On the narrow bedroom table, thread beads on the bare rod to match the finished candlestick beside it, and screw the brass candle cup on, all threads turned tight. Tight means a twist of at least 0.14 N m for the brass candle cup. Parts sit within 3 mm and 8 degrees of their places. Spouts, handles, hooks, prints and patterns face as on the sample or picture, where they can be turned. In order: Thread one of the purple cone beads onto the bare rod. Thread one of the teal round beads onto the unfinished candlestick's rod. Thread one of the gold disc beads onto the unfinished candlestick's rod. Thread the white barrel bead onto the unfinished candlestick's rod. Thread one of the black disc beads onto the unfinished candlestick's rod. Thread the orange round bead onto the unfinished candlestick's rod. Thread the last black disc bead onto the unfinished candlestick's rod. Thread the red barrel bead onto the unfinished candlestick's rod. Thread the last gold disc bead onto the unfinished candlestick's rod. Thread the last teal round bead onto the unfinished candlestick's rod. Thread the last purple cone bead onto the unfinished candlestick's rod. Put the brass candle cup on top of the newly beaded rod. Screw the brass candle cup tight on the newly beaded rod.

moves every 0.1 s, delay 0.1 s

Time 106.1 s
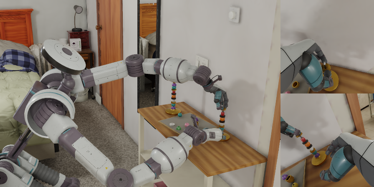C520 R600722694505550587600500495059t522519653i530598655m506598654e480731584 L622699723526591468443487419014t524466634i526419635m509445584e495650781

Lt500501500i500499500
L500501500
Lt500502500i500499500
Li500499500
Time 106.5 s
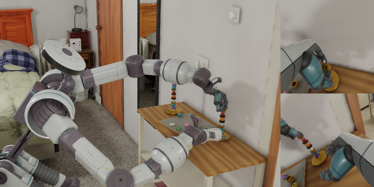C520 R600722694505550587600500495059t522519653i530598655m506598654e480731584 L622700723526591468443487419015t524467634i526418635m509445584e495651781

Lt500503500i500497500
Lt500504500i499494500m500500503
Lt500503500m500500505
L498499501m500500506
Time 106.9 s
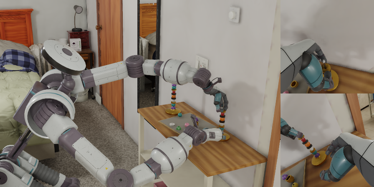C520 R600722694505550587600500495059t522519653i530598655m506598654e480731584 L622700723526591468443487419021t524471634i525414635m509445586e495651781

L490498507m500500505
L481496514
L477494517
L480495515m500500501
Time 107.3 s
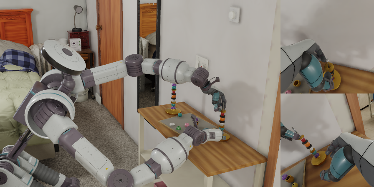C520 R600722693505550587600500495059t522519653i530598655m506598654e480731584 L617699727526591468443487418023t524472634i525412635m509446592e492649790

L488497508e494495514
Le497494504
L500500499
hold
